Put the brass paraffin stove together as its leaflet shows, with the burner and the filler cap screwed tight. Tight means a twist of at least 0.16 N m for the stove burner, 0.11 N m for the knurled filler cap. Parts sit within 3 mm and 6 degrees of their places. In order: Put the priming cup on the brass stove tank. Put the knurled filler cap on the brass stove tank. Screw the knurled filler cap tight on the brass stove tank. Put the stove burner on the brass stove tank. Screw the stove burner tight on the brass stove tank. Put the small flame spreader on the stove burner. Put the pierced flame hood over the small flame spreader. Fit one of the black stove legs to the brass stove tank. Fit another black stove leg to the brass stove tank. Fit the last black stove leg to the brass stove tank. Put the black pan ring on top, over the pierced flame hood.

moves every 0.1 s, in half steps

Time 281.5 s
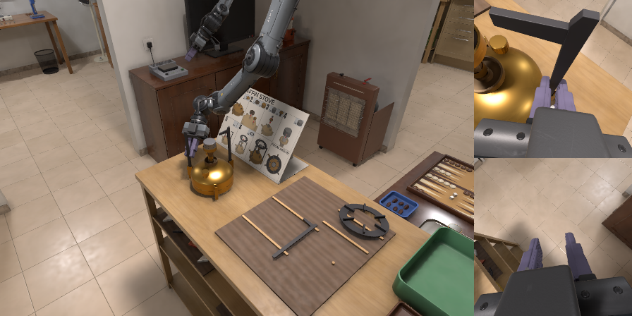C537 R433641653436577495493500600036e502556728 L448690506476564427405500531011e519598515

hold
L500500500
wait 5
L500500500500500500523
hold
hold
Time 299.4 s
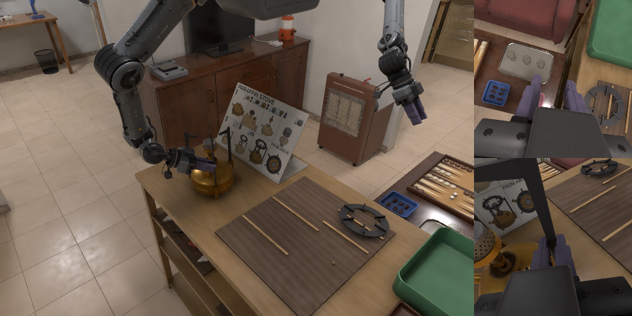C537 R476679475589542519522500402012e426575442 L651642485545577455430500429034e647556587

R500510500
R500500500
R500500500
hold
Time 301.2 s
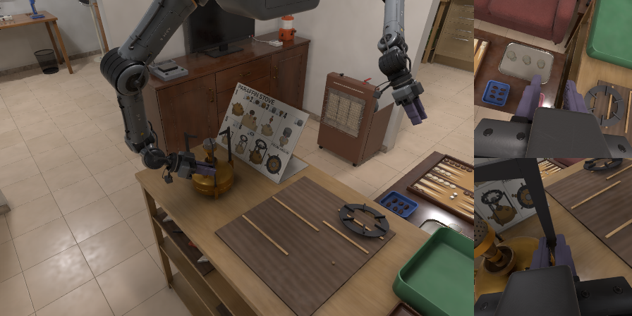C537 R476683475588542522524500403012e428578445 L651642485545577455430500429034e647556587

R500510500
R500510500
R500510500
R500510500
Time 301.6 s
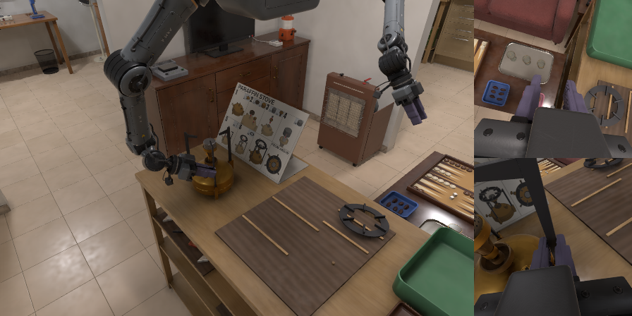C537 R476685475588542522524500403012e429580448 L651642485545577455430500429034e647556587

R500510500
R500510500
R500510500
R500510500
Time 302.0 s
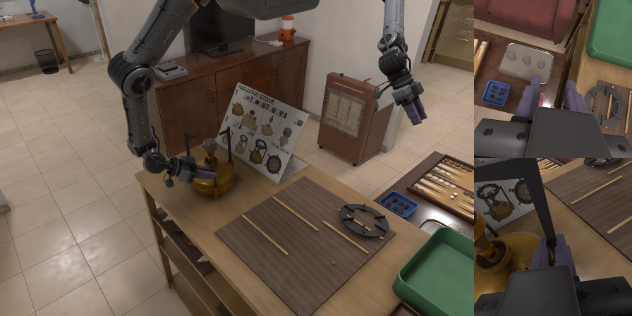C537 R476688475588542522524500403012e430582450 L651642485545577455430500429034e647556587

R500508500
R500508500
R500510500
R500512500
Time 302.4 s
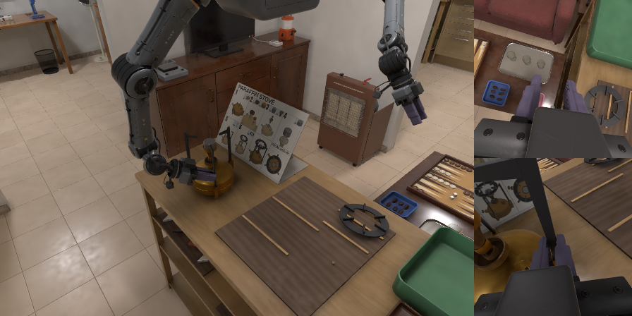C537 R476690475588542522524500403012e431584452 L651642485545577455430500429034e647556587

R500508500
hold
R500500500
hold
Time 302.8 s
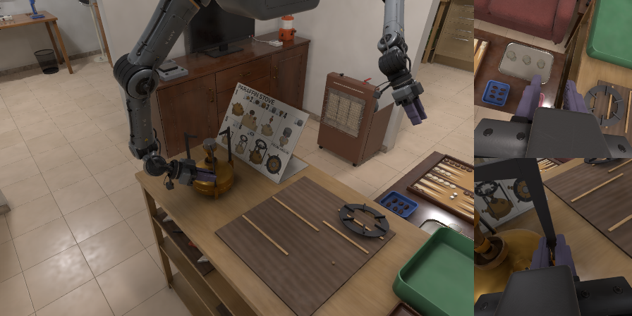C537 R476690475588541522524500403012e431584453 L651642485545577455430500429034e647556587

R500500500
hold
hold
hold
R500500500500500500523 L500500500500500500524
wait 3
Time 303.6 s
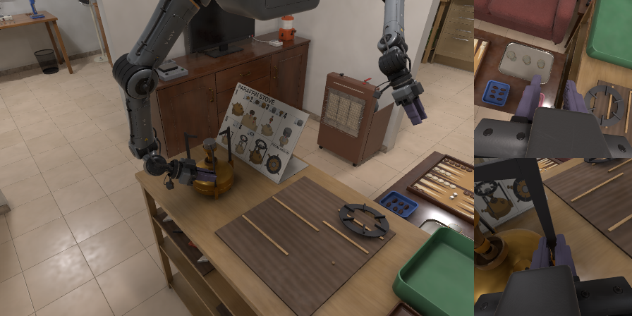C537 R476690476588542522524500403015e431584453 L651642485545577455430500429034e647556587

hold
hold
hold
hold
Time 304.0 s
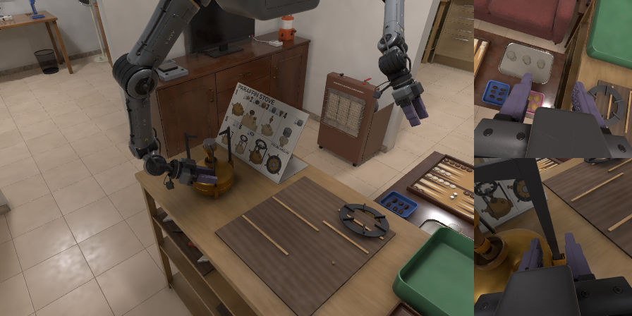C537 R476690476588542522524500403035e431584453 L651642485545577455430499429058e647556587

R490494496 L497510495500504500500
R471484494 L486528485497510500500
R453466484500502503500 L475552473496516502500
R445444471500504503500 L468574464495524503500
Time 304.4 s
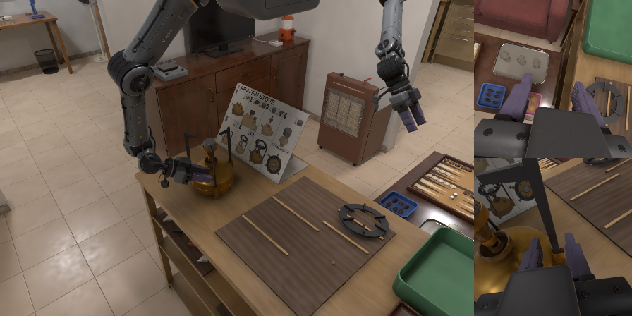C537 R470686474588543521523501403035e428580451 L649648482541576451425498434058e646560585

R469430457500510503500 L464584456493530502500
R509426450499518504500 L460588458493530502500
R539426446499522507500 L462588459495530503500
R547424446499522507500 L462588459495530503500e481546452
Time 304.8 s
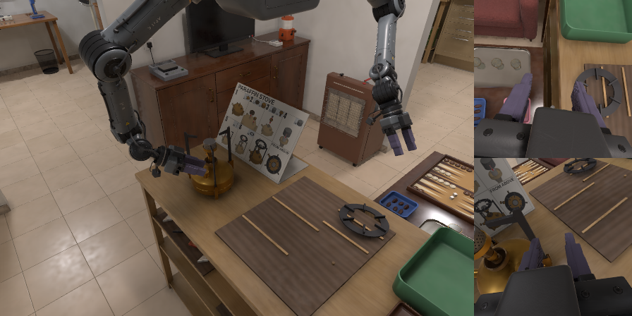C537 R470670463588547510511501401035e420564436 L640668472527574439412494453058e641573577

R550424443499522507500 L460586458493530505500e479544445
R551430441499524507500 L460584458495530506500e474546441
R556436438501526508500 L460582458496526505500e470546440
R559444435502528507500 L459574456497520503500e466546436
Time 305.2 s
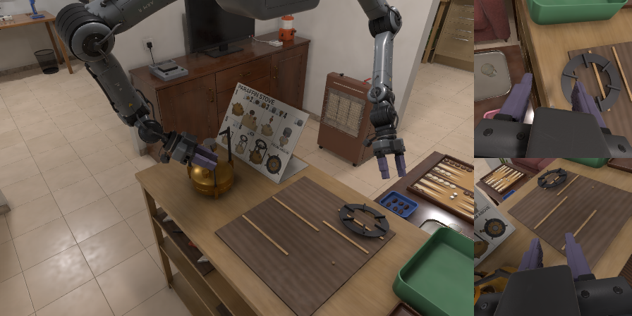C537 R482655450585553494492501400035e418548426 L631687463510572432404489474058e635583563

R561454429502528507500 L456562454499514502500e461540435
R564464426502530510500 L457552452499508502500
R567476423504532511500 L466542457499504502500
R567486423504534511500 L475530471502504501500
